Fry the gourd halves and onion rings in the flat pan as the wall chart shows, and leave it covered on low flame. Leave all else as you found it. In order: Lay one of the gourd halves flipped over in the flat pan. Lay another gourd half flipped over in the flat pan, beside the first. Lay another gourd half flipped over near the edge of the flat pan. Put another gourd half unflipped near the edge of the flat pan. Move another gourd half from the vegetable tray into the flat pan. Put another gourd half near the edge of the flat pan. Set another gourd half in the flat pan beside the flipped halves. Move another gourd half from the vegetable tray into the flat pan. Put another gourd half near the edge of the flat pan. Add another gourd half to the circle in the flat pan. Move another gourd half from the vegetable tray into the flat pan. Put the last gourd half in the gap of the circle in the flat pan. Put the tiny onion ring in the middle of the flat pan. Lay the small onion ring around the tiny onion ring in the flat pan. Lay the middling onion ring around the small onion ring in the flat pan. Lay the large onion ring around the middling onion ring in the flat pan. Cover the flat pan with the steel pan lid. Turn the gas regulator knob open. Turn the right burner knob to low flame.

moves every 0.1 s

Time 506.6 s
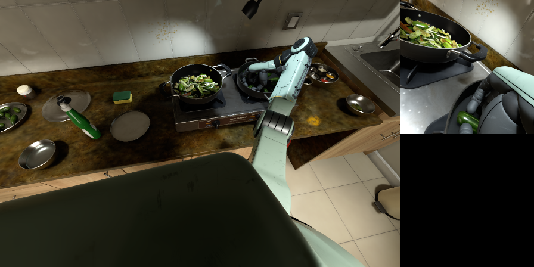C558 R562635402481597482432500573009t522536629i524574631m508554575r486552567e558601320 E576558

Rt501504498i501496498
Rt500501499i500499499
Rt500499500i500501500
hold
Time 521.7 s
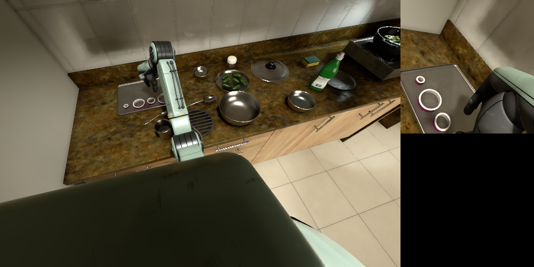C558 R437634404496600503428496569019t519530648i520583650m508552590r487548580e488622315 E576558

R440520500499495499500
R441521499499495498500
R442519500500495499500
R450516500500496499500
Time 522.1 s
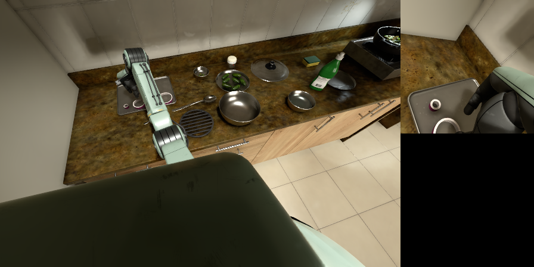C558 R411643404500600500422500563019t519530648i520583650m508552590r487548580e475613315 E576558

R462512500
R480506500501499501500
R495501501
hold
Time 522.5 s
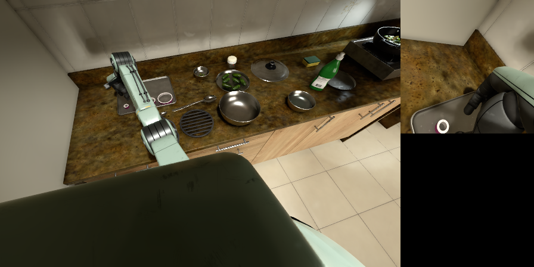C558 R400647403500600500421500561019t519530648i520583650m508552590r487548580e469608316 E576558

hold
R500500500
hold
R498508498
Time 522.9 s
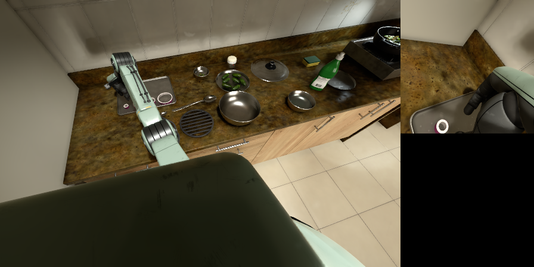C558 R401647403500600500421500561019t519530648i520583650m508552590r487548580e469608316 E576558

R494523494
R493530493
R495526495
R498519497
